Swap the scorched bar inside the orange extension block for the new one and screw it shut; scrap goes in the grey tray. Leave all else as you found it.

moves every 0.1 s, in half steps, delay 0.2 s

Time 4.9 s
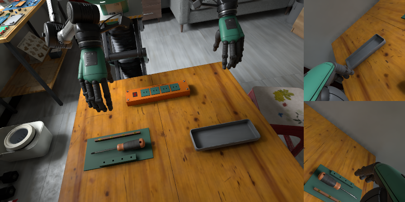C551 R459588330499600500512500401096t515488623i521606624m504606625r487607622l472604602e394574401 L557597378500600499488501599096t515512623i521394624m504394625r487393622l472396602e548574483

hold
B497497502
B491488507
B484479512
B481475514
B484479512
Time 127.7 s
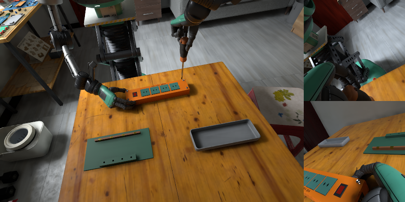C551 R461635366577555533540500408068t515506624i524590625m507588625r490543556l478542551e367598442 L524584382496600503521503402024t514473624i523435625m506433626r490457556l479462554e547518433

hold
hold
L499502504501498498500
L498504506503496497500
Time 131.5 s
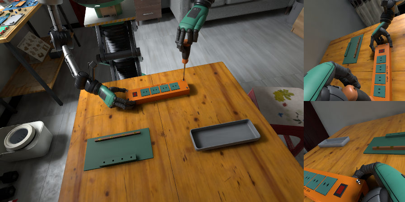C551 R461635366577555533540500408068t515506624i524590625m507588625r490543556l478542551e367599442 L523587385500600495558504582024t514473624i523435625m506433626r490457556l479462554e560532486

L500506500
hold
hold
L499504502500492500500
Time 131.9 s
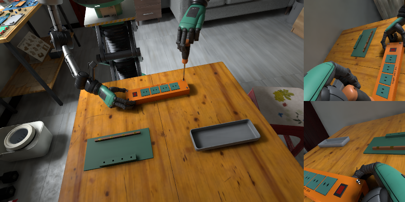C551 R461635366577555533540500408068t515506624i524590625m507588625r490543556l478542551e367599442 L523587385499600495551505586024t514473624i523435625m506433626r490457556l479462554e559533488

L499504502500480500500
L498504499500466500500
L498504499501452498500
L498506499503438499500
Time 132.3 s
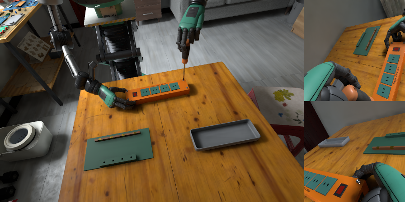C551 R461635366577555533540500408068t515506624i524590625m507588625r490543556l478542551e367599442 L523587385500600495540505591024t514473624i523435625m506433626r490457556l479462554e559533489

L498506499500424500500
L499506497500410500500
L497506497501402498500
L498506495501396498500
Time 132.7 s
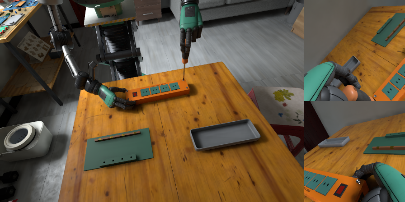C551 R461635366577555533540500408068t515506624i524590625m507588625r490543556l478542551e367599442 L523587384503600496482504598024t514473624i523435625m506433626r490457556l479462554e560532486

L500506496501394498500e503458374
L502506494501392498500
L506506496501392496500
L501506496503392497500
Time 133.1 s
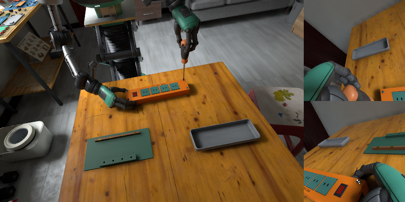C551 R461635366577555533540500408068t515506624i524590625m507588625r490543556l478542551e367599442 L523587383504600498421504561024t514473624i523435625m506433626r490457556l479462554e560524464

L501506496503394497500e461482388
L503506499503404499500
L503504499501416498500
L502504501501434498500e476502456
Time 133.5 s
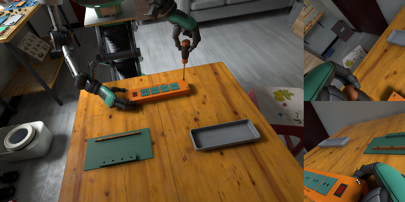C551 R461635366577555533540500408068t515506624i524590625m507588625r490543556l478542551e367599442 L523587383504600502400504503024t514473624i523435625m506433626r490457556l479462554e553520442

L502506501503452499500e480490468
L502506501503472499500
hold
hold
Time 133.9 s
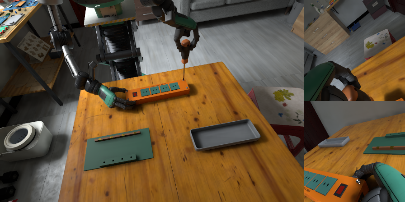C551 R461635366577555533540500408068t515506624i524590625m507588625r490543556l478542551e367598442 L524587382504600504406505467024t514473624i523435625m506433626r490457556l479462554e549519435

hold
L502496501500502500500
L500488500500506500500e502488505
L500488500500516500500e502480507
L497492501500528500500e504478512
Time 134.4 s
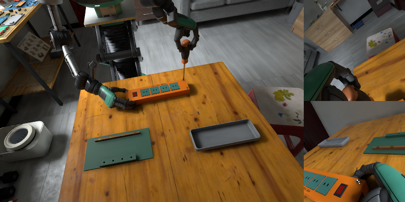C551 R461635366577555533540500408068t515506624i524590625m507588625r490543556l478542551e367599442 L524586382504600504405505468024t514473624i523435625m506433626r490457556l479462554e549519436

L497496503499548502500
L497498503499570502500
L498500506499594502500
L498500506499608502500
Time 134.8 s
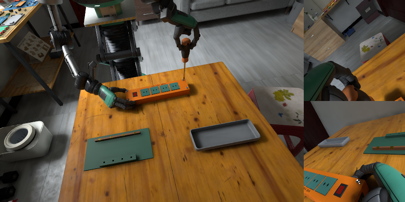C551 R461635366577555533540500408068t515506624i524590625m507588625r490543556l478542551e367598442 L523585383504600503400504501024t514473624i523435625m506433626r490457556l479462554e552516441

L498500506499616502500
Rt504530497i498484500m500484498 L498498506497616501500
L498498506497616501500
L500498506497616501500
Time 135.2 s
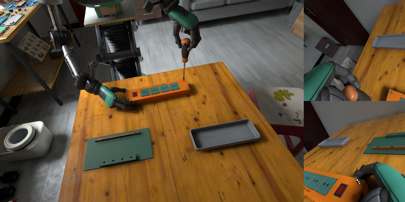C551 R461635366577555533540500408068t515506624i524590625m507588625r490543556l478542551e367598442 L523585383505600500423504564024t514473624i523435625m506433626r490457556l479462554e560523464

L502498507499610502500
L504498506499600504500
L503498503499594504500
L506498500497590503500
